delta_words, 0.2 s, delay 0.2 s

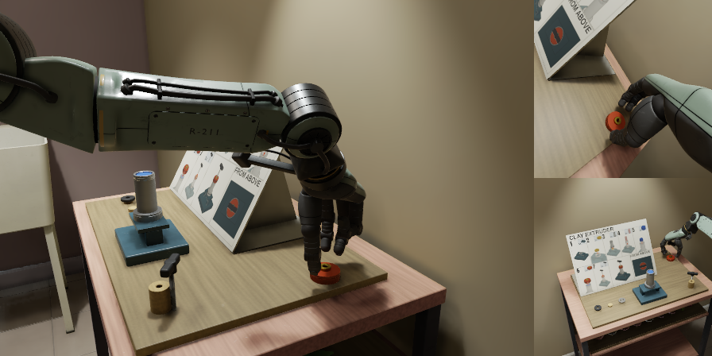R 86 318 636, 0 100 0, 48 0 88, 56, tips 19 18 149, 31 94 150, 8 94 150, -13 49 80. Camera 376, 0 29 96, 100 1 0

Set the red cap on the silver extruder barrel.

R right 1 down 23 tipaway 0 open 1t500500500i500500500m500500500r500500499
